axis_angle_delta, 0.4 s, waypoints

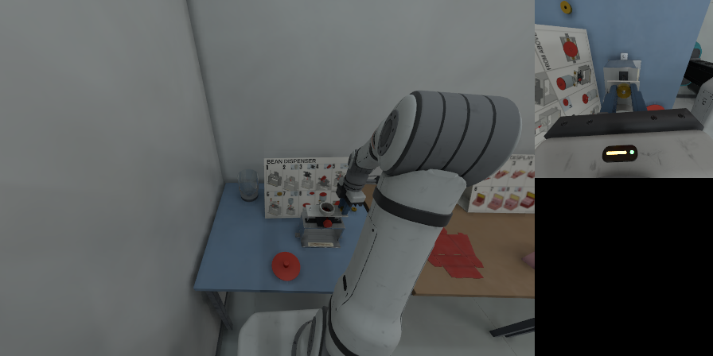R 465 -177 189, 0 0 -100, -100 -4 0, 23. Base. Camera 9 146 728, 78 -4 -63, -5 -100 0

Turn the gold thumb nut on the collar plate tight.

position: 0.0 -0.1 0.0; rotation: 0.00 0.00 -1.00 56.4; gripper: 0.0
base: 0.1 0.0 -0.1
